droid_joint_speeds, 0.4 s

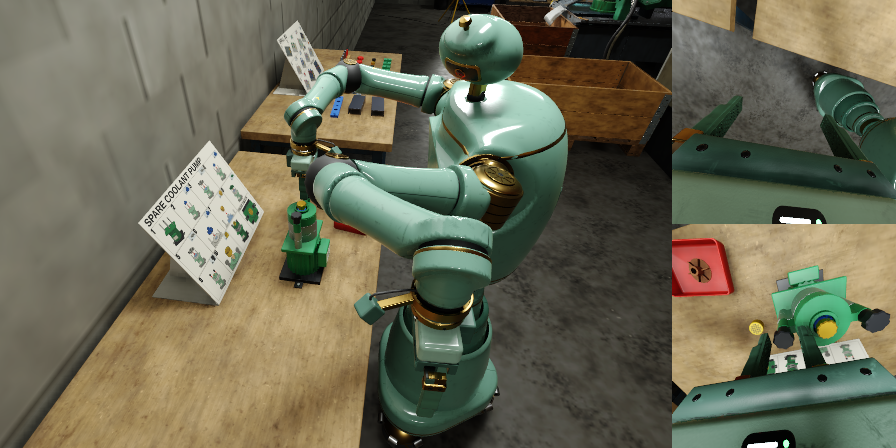R joints 106 12 -95 91 -115 105 48, 464 -2 238, 0 0 -100, 5 100 0, 38. L joints 111 14 68 109 25 129 5, 205 580 360, 0 0 -100, 0 -100 0, 110. Torso joints 318. Base. Camera 299 899 853, 7 -78 -63, -99 -10 2

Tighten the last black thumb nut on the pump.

[0.06, 0.00, -0.07, 0.02, 0.09, -0.10, -0.82, 1.00, 0.00, 0.00, 0.00, 0.00, 0.00, 0.00, 0.00, 0.00, 0.000, 0.000, 0.000, 0.000]
